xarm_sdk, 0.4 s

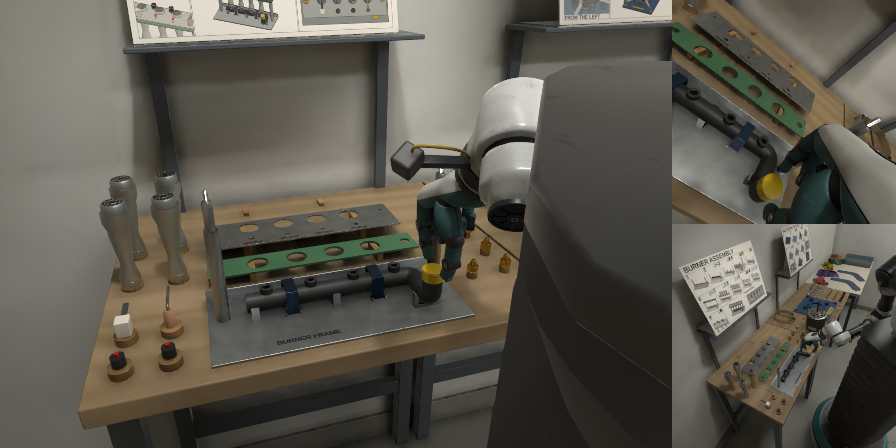R 235 -343 80, 0 0 -100, 61 -79 0, 22, tips 15 21 124, 15 73 125, 7 43 74, -10 40 66, -22 39 59. Base. Camera 147 198 393, 35 -83 -44, -93 -38 -2
arm.set_servo_cartesian([235.3, -342.5, 79.8, 180.0, 0.0, 37.5])
arm.set_gripper_position(198)
arm.move_thumb(15.2, 20.5, 124.0)
arm.move_index(15.3, 72.7, 125.3)
arm.move_middle(6.6, 43.2, 73.9)
arm.move_ring(-9.8, 40.2, 65.6)
arm.move_little(-21.5, 39.2, 59.5)
base.move(0.0, 0.0, 0.0)

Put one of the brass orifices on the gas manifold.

arm.set_servo_cartesian([196.7, -370.2, 80.8, 180.0, 0.2, 28.7])
arm.set_gripper_position(142)
arm.move_thumb(15.3, 26.4, 123.1)
arm.move_index(15.5, 66.4, 124.4)
arm.move_middle(6.6, 43.2, 74.1)
arm.move_ring(-9.9, 40.0, 65.7)
arm.move_little(-21.4, 38.7, 59.7)
